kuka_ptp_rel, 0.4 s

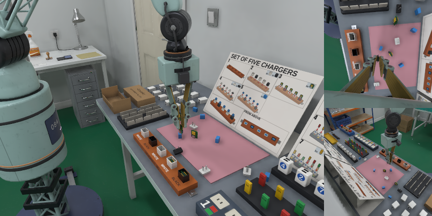R joints 14 38 121 3 19 -119, 663 -152 99, 2 1 -100, 98 21 2, 13. Torso joints 157. Base. Camera 573 -895 536, 3 89 -45, 100 -6 -5

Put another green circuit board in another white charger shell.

PTP_REL {A1 7.10, A2 -1.46, A3 4.47, A4 -0.11, A5 -2.67, A6 -17.57}
GRIP(0.4)
